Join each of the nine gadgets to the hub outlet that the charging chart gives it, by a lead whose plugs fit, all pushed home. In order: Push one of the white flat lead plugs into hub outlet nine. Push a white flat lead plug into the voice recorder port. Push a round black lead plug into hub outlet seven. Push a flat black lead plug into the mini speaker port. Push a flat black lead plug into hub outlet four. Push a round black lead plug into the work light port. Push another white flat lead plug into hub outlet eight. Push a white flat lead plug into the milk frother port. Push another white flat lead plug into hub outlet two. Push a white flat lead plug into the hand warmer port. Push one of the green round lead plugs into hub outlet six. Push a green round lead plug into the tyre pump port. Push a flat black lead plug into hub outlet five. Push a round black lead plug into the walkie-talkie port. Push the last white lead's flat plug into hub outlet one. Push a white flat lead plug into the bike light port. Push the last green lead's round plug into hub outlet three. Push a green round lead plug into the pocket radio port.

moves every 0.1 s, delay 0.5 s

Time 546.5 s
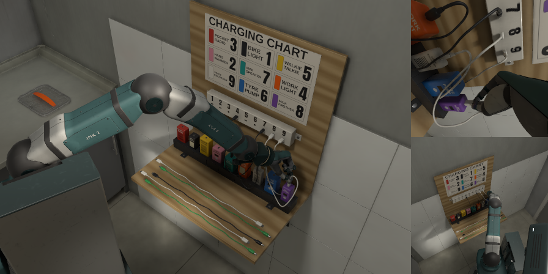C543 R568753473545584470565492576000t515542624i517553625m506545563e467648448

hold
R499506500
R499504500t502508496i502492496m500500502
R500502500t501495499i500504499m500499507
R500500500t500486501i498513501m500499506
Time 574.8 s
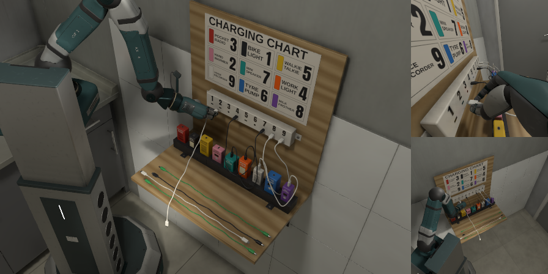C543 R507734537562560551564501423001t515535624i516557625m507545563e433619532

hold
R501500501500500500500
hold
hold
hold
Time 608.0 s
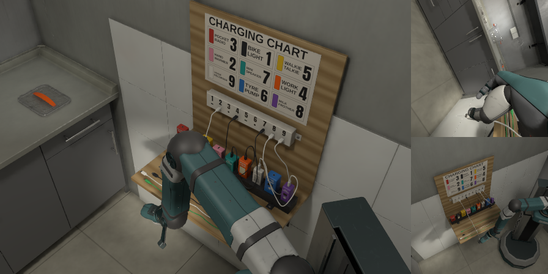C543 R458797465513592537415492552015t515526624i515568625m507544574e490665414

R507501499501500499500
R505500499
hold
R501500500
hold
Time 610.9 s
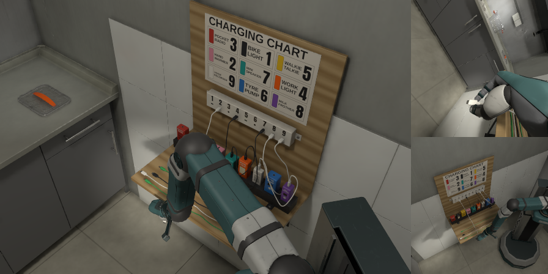C543 R463801471517594529420496559003t515533625i516559626m506544574e494668417

Rm500500497
Rm500500497
hold
Rm500500497
hold
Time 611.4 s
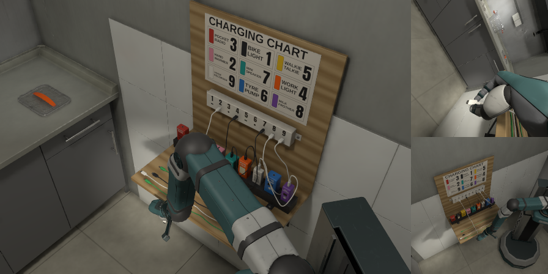C543 R463801471517594529420496559002t515534624i516557625m507544571e494668417

hold
R499496498i501489496m500500497
R498491497500500501500
R497485496
R496480495
R497474495
R497469496499500500500
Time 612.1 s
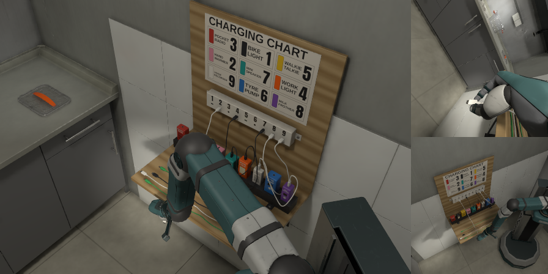C543 R463801471517594529420496559001t516535624i517557626m507544566e494668417

R499464498
R503460499501501501500
R514459499502502501500
R525460499504504502500
R536465498506505502500
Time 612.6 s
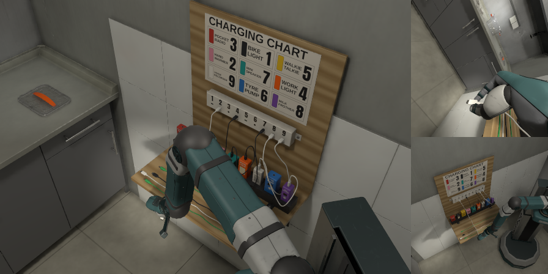C543 R462792469516594529419495559001t516535624i516557625m507544563e494659415

R543469498507507502500
R547471498507508502500
R548472498508508502500
R548473498509508502500
R548472499509509502500
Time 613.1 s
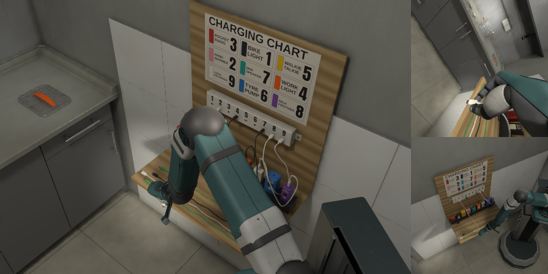C543 R466771468515594531421492561001t516535624i516557625m507544563e499641409

R548472499508509501500
R547473499508509501500
R539478499507508501500
R529485499505506500500
R517492500
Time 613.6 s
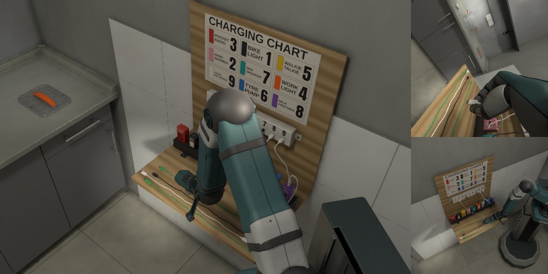C543 R490755467515589543431479569001t516535624i516557625m507544563e513628406

hold
hold
hold
hold
hold
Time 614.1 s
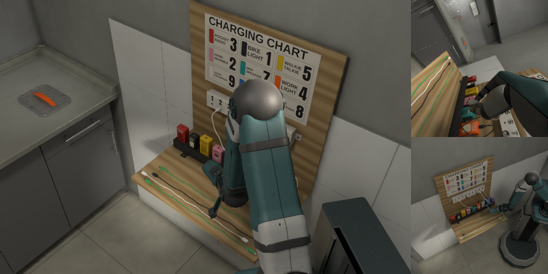C543 R510743466520584551442468575001t516535624i516557625m507544563e524620401

hold
R499500500 B501500498
B505500494
B510500489
B516500484
B521500478
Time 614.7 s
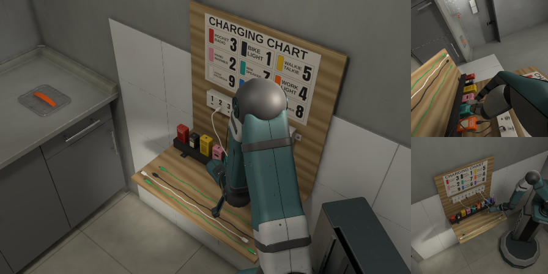C543 R512742466521583551442468575001t516535624i516557625m507544563e524619401

R500500500 B527499473
B531499468
R500500500 B536499464
B541499459
B545498454
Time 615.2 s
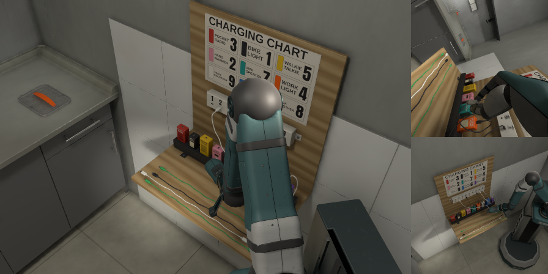C543 R511742467522583551445468577001t516535624i516557625m507544563e522619401

R500500500 B549498450
B553497447
B557497443
B561497440
B564496437
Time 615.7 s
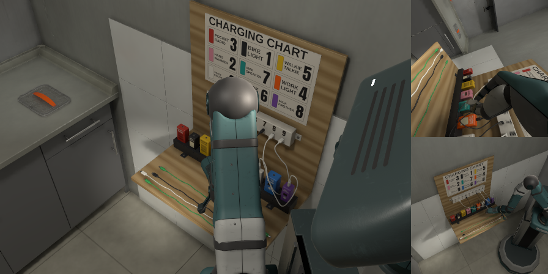C543 R509742469529583547456468584001t516535624i516557625m507544563e511619402

B566496433
B568496432
B571495430
B573495427
R500500501500500500500 B574495427
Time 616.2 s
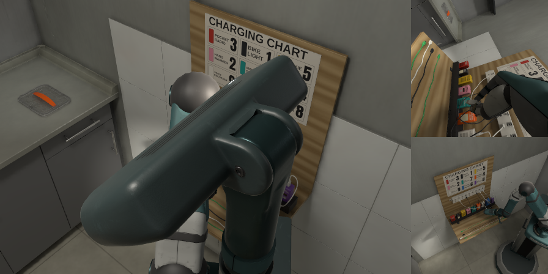C543 R505742472538583540474468591001t516535624i516557625m507544563e494619406

B575494425
B576494423
B576494426
B576494426
B575494426
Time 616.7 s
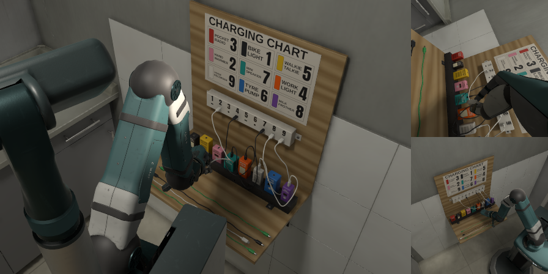C543 R502742478548583529499468595001t516535624i516557625m507544563e475619417

B575494427
B573495428
B571495430
B570495431
B568495432
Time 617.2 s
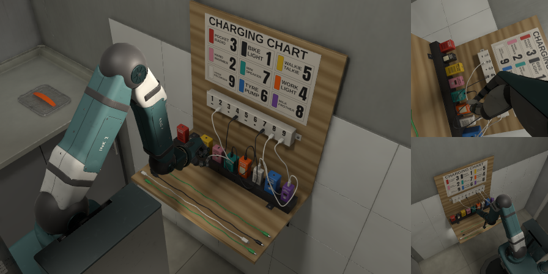C543 R501742485554583514526468591001t516535624i516557625m507544563e457619434

B565495436
B562496439
B559496443
B556496446
B552497451
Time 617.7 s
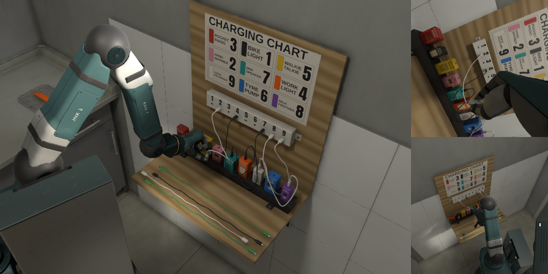C543 R501742491555583499550468581001t516535624i516557625m507544563e445619454

B547497456
B543498460
R500500499 B538498465
B534498470
R500500500 B529499475
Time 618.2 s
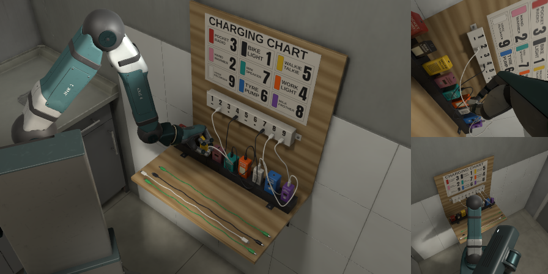C543 R502742497554583486567468567001t516535624i516557625m507544563e439619473

B524499481
B519499485
R500500499 B514499489
R500500500 B508499494
hold
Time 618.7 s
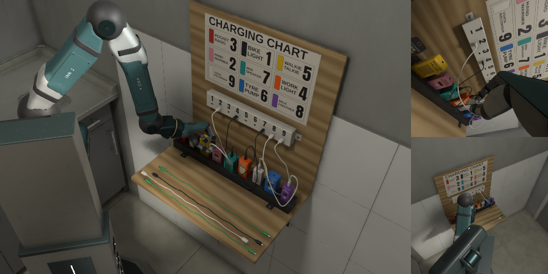C543 R504742500551583478576468556001t516535624i516557625m507544563e438619487

hold
hold
hold
hold
hold
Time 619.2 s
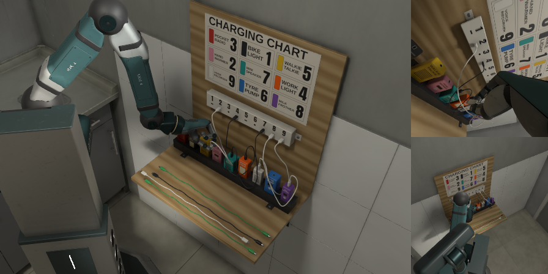C543 R504742503550583476579468553001t516535624i516557625m507544563e438619493

hold
hold
hold
R503501507498498501500
R506502515496495503500
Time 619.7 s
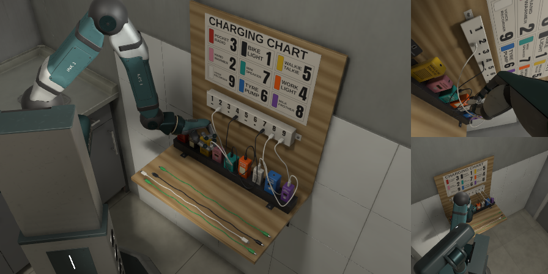C543 R505742502550583476579468553001t516535624i516557625m507544563e438619493

R509503525494491506500
R511503531492489507500
R512504533491488507500
R511507531492489506500
R507513522495493504500
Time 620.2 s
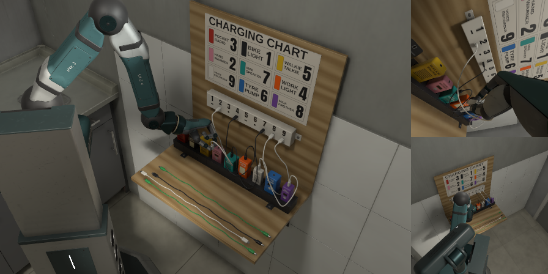C543 R505742504550583476578470555001t516535624i516557625m507544563e438619494

R502518511
R500517504500499500500
R500512502
R500506501
hold
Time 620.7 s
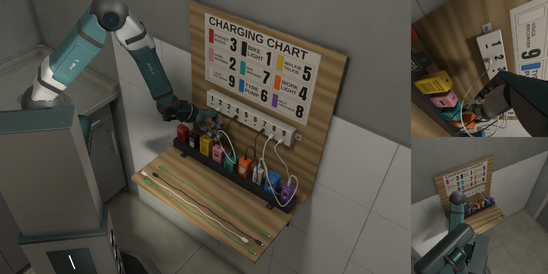C543 R511745518545585472568487572001t516535624i516557625m507544563e438620500

hold
hold
hold
hold
R500503500498498499500t501513496i503486495m500501499
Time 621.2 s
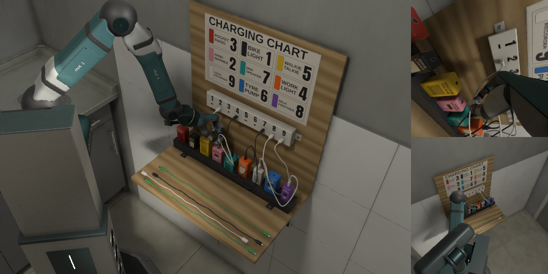C543 R512752520545585473567488573001t516535624i516557625m507544563e443625503

R499506500497497497500t501514496
R499507501496496496500t501514495
R500507501496496497500i501485494
R500505500498498498500t501514495
R500504499
R500504499
R500503500
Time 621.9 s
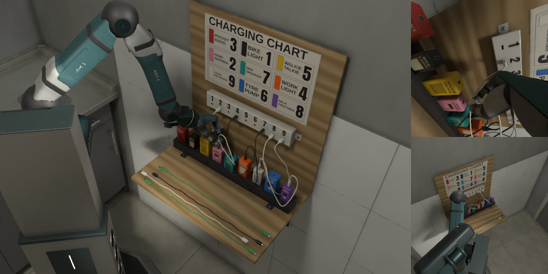C543 R511753520548583472565488575001t516535624i517557626m507545562e444626503

R500502500
hold
hold
hold
hold
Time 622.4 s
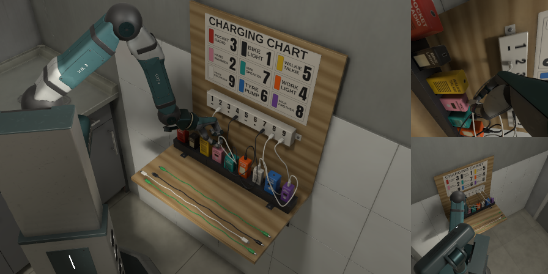C543 R512755520551581471563489577001t515535624i516557625m507545562e446629504

Rt502517494i503482493
R500502500
Rt502518494
R499503499
hold
R500503499
hold
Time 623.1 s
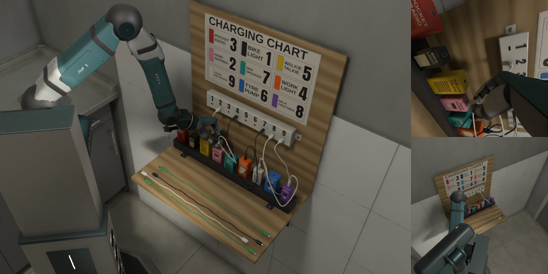C543 R512756520551581471562489577001t515535624i516557625m507545562e446629504

hold
hold
hold
hold
R499501500
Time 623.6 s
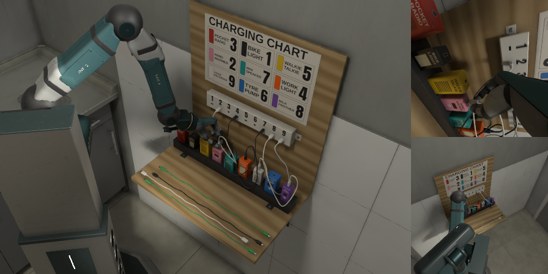C543 R511756520551581471562488577000t514536624i516558626m507545562e446630504

R499500500
R500499500
R500498500
R500498500
hold
R500500500
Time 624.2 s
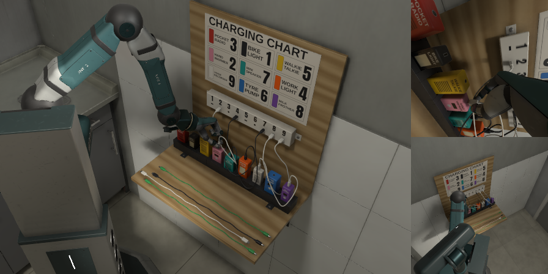C543 R511756520551581471562488577000t514536624i516558626m507545562e446629504

R500501500
R500502500
R500503500
hold
hold
hold
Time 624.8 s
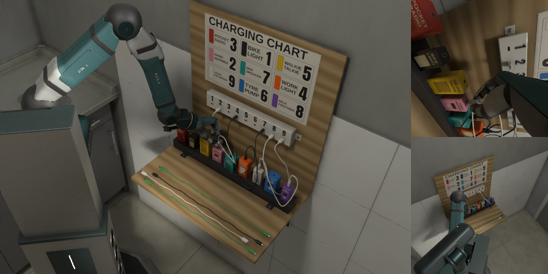C543 R511755520551581471562489577001t515536624i516557626m507545562e445629504

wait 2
R500500500
R500499500
hold
R500499501
R500500501
R500501500
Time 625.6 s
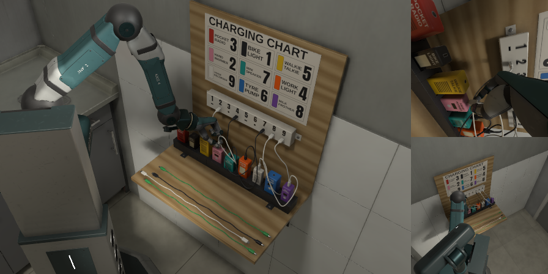C543 R511756520551581471562488577000t514536624i516557626m507545562e446629504

R500502500
R500503500
R500503500
R500503500
hold
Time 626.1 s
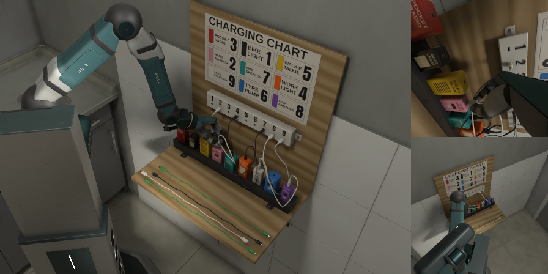C543 R511755521551581471562489577001t515536624i516557626m507545562e445629504

hold
hold
hold
hold
R500503499t503521492i504477490
